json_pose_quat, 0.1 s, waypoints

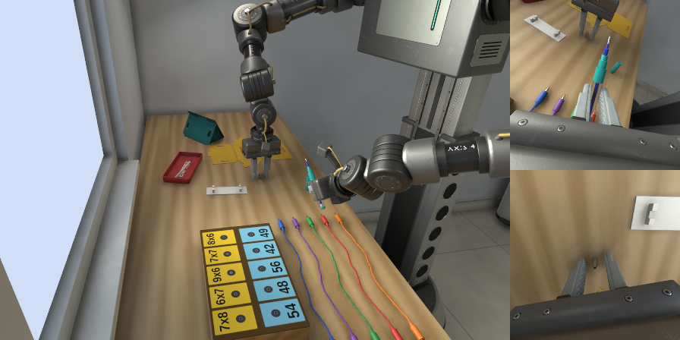R 464 -157 767, 0 0 -100, 99 -11 0, 30. L 437 95 853, -10 -80 -59, -99 3 12, 13. Base. Camera 935 707 1323, -41 -78 -48, -89 45 3
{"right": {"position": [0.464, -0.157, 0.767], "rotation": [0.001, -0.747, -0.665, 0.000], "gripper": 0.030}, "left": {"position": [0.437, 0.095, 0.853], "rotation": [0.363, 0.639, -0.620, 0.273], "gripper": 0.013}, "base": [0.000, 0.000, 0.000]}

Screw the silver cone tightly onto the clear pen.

{"right": {"position": [0.465, -0.157, 0.766], "rotation": [0.001, -0.748, -0.664, 0.000]}, "left": {"gripper": 0.000}}
